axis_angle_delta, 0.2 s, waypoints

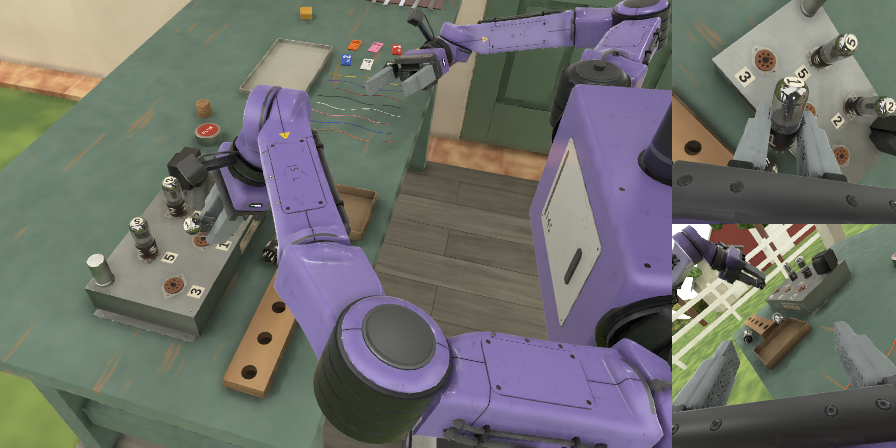R 376 -417 124, 61 79 -7, 71 -58 -41, 94. L 598 -3 136, 50 6 -86, 49 -84 23, 29. Camera 351 507 697, 10 -69 -72, -99 -14 0

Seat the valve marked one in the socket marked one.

right position: 0.0 0.0 0.0
left position: 0.9 -0.8 0.5; rotation: 0.54 -0.82 -0.21 11.9; gripper: 0.0
